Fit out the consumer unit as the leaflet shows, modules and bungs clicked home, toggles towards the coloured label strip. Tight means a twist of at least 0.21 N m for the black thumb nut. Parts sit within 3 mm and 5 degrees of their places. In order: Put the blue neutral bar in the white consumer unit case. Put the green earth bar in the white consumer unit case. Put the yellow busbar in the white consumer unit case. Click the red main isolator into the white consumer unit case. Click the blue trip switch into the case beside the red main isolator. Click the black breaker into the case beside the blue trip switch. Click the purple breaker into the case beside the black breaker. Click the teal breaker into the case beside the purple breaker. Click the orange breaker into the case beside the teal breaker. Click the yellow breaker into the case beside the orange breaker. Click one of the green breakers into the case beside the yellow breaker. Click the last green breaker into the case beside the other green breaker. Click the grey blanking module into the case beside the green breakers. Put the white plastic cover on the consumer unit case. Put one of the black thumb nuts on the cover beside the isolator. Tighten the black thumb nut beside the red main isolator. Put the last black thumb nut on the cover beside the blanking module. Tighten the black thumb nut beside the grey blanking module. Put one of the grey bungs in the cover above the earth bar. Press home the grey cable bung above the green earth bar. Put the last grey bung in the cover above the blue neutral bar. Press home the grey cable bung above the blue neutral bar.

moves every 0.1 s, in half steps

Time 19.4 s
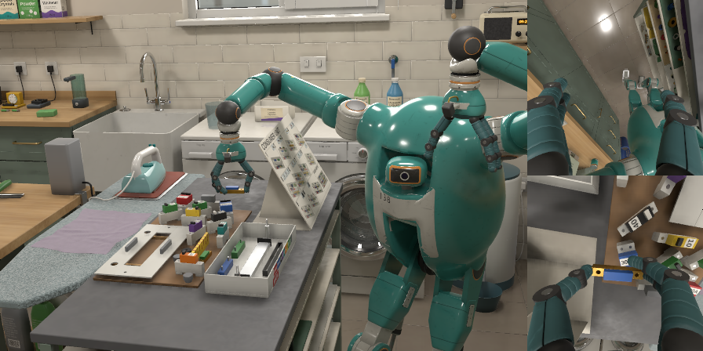C518 R470660719500600500400500504059t500460645i512525645m488547647e505590784 L596600573499600500428500570126t500575645i512426647m488426647e663576582

B553532498
B550530499
B544527499
B536522499
B526515499
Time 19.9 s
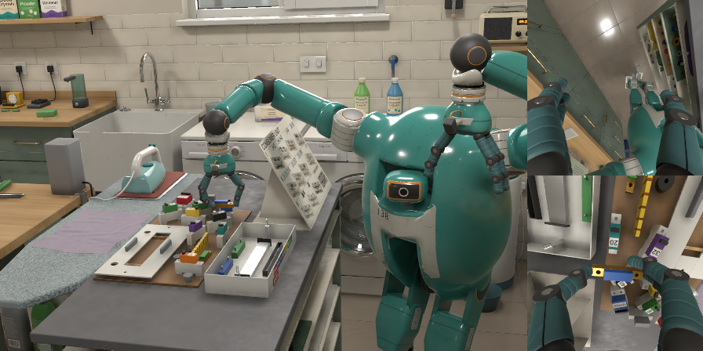C518 R463660690500600500400500505059t500460645i512525645m488547647e499590755 L589600543500600500428500570126t500575645i512426647m488426647e656576552

B514508500
hold
hold
hold
hold
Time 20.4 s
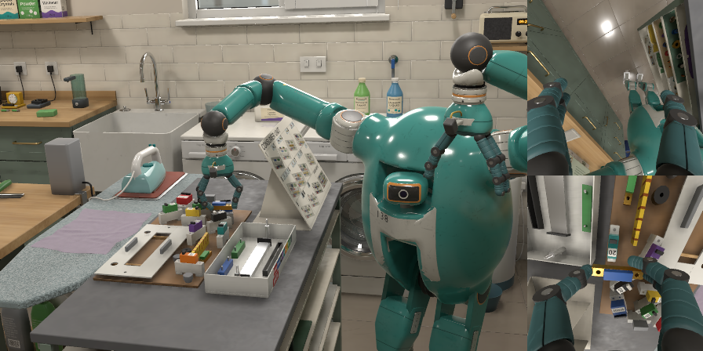C518 R462659687500600500400500505059t500460645i512525645m488547647e498590752 L588600541499600500429500570126t500575645i512426647m488426647e655576549

hold
hold
hold
hold
hold
